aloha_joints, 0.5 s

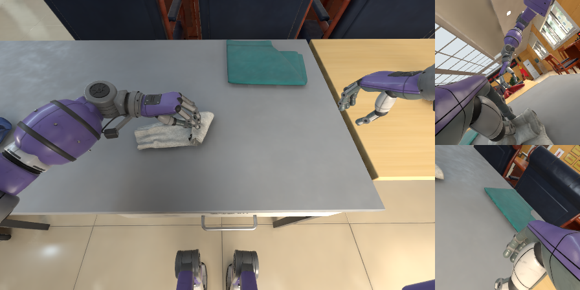R joints 16 111 -7 117 -86 23 -174, 467 -342 852, 0 -1 -100, 91 41 -1, 37, tips 15 21 124, 21 72 125, 4 73 125, -12 72 121. L joints 65 45 -45 92 131 -60 -84, 467 64 805, -1 -66 -75, 0 75 -66, 0, tips 14 -37 124, 22 -53 126, 3 -52 127, -13 -48 122. Torso joints 328. Base. Head 0 60. Camera 180 0 1191, 50 0 -87, 0 -100 0
[1.139, 0.792, -0.779, 1.605, 2.284, -1.040, -1.474, 0.00, 0.014, -0.037, 0.124, 0.022, -0.053, 0.126, 0.003, -0.052, 0.127, -0.013, -0.048, 0.122, 0.287, 1.945, -0.120, 2.049, -1.503, 0.399, -3.029, 0.38, 0.015, 0.021, 0.124, 0.021, 0.072, 0.125, 0.004, 0.073, 0.125, -0.012, 0.072, 0.121, 0.328, 0.000, 0.000, 0.000, -0.001, 1.049]

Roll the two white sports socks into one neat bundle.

[1.067, 0.861, -0.745, 1.656, 2.347, -0.953, -1.518, 0.00, 0.022, -0.082, 0.097, 0.018, -0.024, 0.111, 0.005, -0.035, 0.117, -0.013, -0.048, 0.122, 0.291, 1.946, -0.121, 2.049, -1.501, 0.401, -3.030, 0.38, 0.015, 0.020, 0.124, 0.021, 0.073, 0.125, 0.004, 0.073, 0.125, -0.012, 0.072, 0.121, 0.327, 0.000, 0.000, 0.000, -0.001, 1.047]
